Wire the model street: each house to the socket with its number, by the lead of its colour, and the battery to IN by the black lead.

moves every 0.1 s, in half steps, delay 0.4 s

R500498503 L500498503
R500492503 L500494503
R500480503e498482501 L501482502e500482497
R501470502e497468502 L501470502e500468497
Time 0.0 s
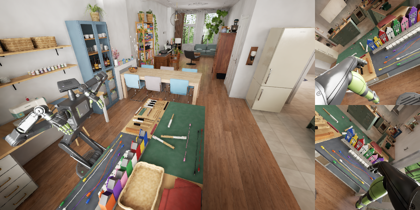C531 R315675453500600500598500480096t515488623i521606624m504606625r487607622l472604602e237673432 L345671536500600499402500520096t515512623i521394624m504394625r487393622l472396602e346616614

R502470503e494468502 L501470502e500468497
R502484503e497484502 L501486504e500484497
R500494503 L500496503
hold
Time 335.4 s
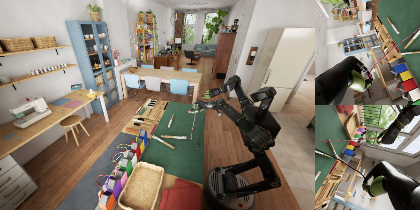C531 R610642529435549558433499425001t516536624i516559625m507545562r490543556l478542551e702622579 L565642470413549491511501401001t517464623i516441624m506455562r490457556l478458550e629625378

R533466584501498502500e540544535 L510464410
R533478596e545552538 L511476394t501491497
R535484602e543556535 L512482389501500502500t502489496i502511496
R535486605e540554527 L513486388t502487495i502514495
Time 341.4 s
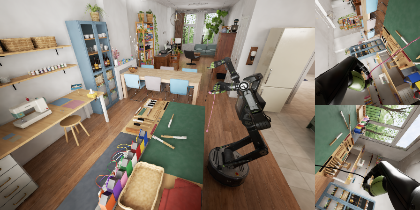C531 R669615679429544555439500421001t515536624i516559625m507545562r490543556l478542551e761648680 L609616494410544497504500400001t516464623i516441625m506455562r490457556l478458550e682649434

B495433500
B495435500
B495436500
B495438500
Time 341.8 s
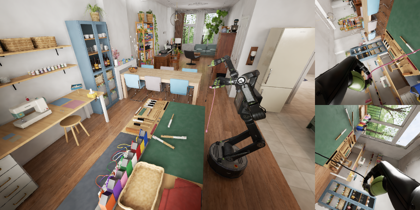C531 R680615706429544555439500421001t515536624i516559625m507545562r490543556l478542551e773648708 L621615521410544497503500400001t515464623i516441625m506455562r490457556l478458550e693649462

B495440500
B495443500
B495445500
B496448500
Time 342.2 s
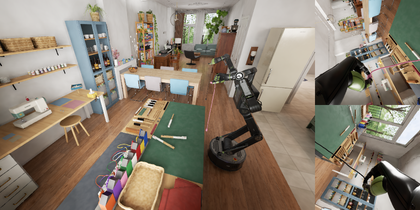C531 R691615733429544555439500421001t515536624i516559625m507545562r490543556l478542551e784648734 L631615548410544497503500400001t515464623i516441625m506455562r490457556l478458550e704649488

B496452500
B497455500
B497458500
B497462500
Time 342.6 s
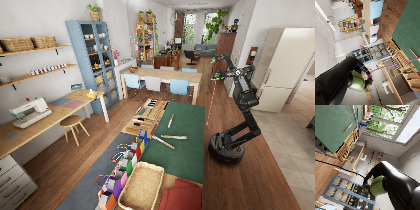C531 R701615756429544555439500421001t515536624i516559625m507545562r490543556l478542551e794648758 L641615571410544497503500400001t515464623i516441625m506455562r490457556l478458550e714649511

B497467500
B498471500
B498475500
B498479500
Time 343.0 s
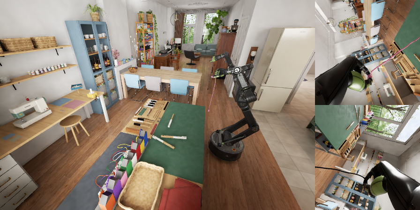C531 R708615774429544555439500421001t515536624i516559625m507545562r490543556l478542551e801648776 L648615589410544497503500400001t515464623i516441625m506455562r490457556l478458550e721649530

Rt503510497 B499484500
B499489500
Lt502491498 B499494500
B500497500
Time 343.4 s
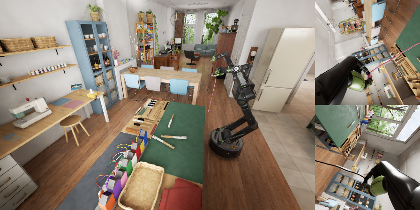C531 R713615785429544555439500421001t515536624i516559625m507545562r490543556l478542551e806648788 L653615600410544497503500400001t515464623i516441625m506455562r490457556l478458550e726649542

B500496504
B500492511
B500486518
B501481524
